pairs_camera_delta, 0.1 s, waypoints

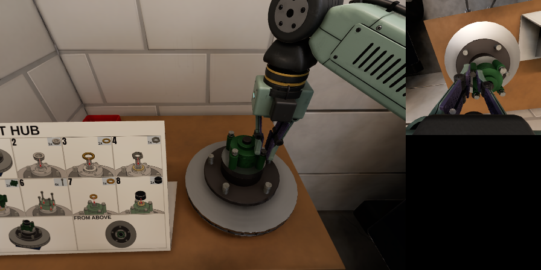R 131 26 403, 0 76 65, -99 -9 11, 12. Base. Camera 489, 0 -76 -64

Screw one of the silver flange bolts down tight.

position x=+1 y=+0 z=+0 rotation rx=+0.0 ry=+22.2 rz=+18.7 grip=-5 | base forward=+0 left=+0 turn_left=+0.0
